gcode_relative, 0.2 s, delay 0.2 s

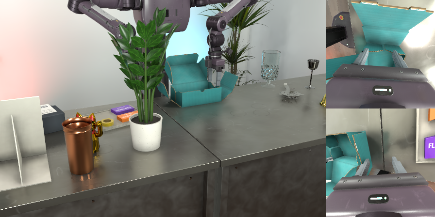R 449 -230 91, 0 43 -90, 0 -90 -43, 65. L 453 106 82, -1 0 -100, 100 1 -1, 71. Base. Camera 1971 -788 603, -87 35 -36, 38 92 -1

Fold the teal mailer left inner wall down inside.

T1 G91 G1 X-0.1 Y39.5 Z-1.7 A1.7 B0.3 C0.3 S61.5
T2 G91 G1 X0.0 Y0.0 Z0.0 A0.0 B0.0 C0.0 S70.3
